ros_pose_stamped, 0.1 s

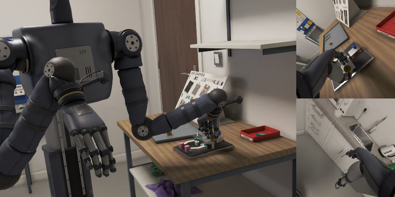R 470 -134 262, 0 0 -100, 100 0 0, 96, tips 15 -12 123, 21 106 124, 4 106 125, -13 107 122, -28 104 102. L 208 531 69, 1 1 -100, 92 -38 1, 33, tips 15 -23 124, 24 -71 125, 6 -70 125, -10 -41 66, -21 -39 60. Base. Camera 1059 -403 524, -79 57 -20, 60 80 -9
right_pose: {position: {x: 0.4700, y: -0.1342, z: 0.2615}, orientation: {x: -0.707, y: -0.707, z: 0.000, w: 0.000}}
right_gripper: {position: 0.0960}
right_thumb: {thumb_x: 0.0150, thumb_y: -0.0119, thumb_z: 0.1231}
right_index: {index_x: 0.0211, index_y: 0.1056, index_z: 0.1242}
right_middle: {middle_x: 0.0039, middle_y: 0.1062, middle_z: 0.1253}
right_ring: {ring_x: -0.0125, ring_y: 0.1067, ring_z: 0.1216}
right_little: {little_x: -0.0281, little_y: 0.1043, little_z: 0.1022}
left_pose: {position: {x: 0.2079, y: 0.5308, z: 0.0693}, orientation: {x: -0.832, y: -0.555, z: -0.008, w: 0.000}}
left_gripper: {position: 0.0330}
left_thumb: {thumb_x: 0.0151, thumb_y: -0.0225, thumb_z: 0.1245}
left_index: {index_x: 0.0239, index_y: -0.0708, index_z: 0.1251}
left_middle: {middle_x: 0.0064, middle_y: -0.0702, middle_z: 0.1251}
left_ring: {ring_x: -0.0096, ring_y: -0.0405, ring_z: 0.0658}
left_little: {little_x: -0.0210, little_y: -0.0387, little_z: 0.0599}
base: {forward: 0.0000, left: 0.0000, turn_left: 0.000}

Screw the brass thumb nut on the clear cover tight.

right_pose: {position: {x: 0.4692, y: -0.1335, z: 0.2622}, orientation: {x: -0.707, y: -0.707, z: 0.000, w: 0.000}}
left_pose: {position: {x: 0.2087, y: 0.5307, z: 0.0690}, orientation: {x: -0.807, y: -0.591, z: -0.003, w: 0.002}}
left_gripper: {position: 0.0255}
left_thumb: {thumb_x: 0.0150, thumb_y: -0.0265, thumb_z: 0.1245}
left_index: {index_x: 0.0239, index_y: -0.0668, index_z: 0.1251}
left_middle: {middle_x: 0.0064, middle_y: -0.0652, middle_z: 0.1251}
left_ring: {ring_x: -0.0096, ring_y: -0.0405, ring_z: 0.0657}
left_little: {little_x: -0.0208, little_y: -0.0386, little_z: 0.0600}
